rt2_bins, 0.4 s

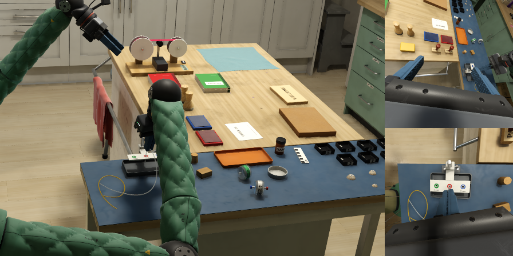R 620 282 890, -11 34 -94, 95 32 0, 1. L 562 589 1077, 72 -30 -63, -20 -95 23, 110. Camera 310 -1343 1783, 23 86 -45, 97 -22 8

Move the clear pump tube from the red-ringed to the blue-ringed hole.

0 133 133 156 80 112 130 254 128 128 128 128 128 128 0
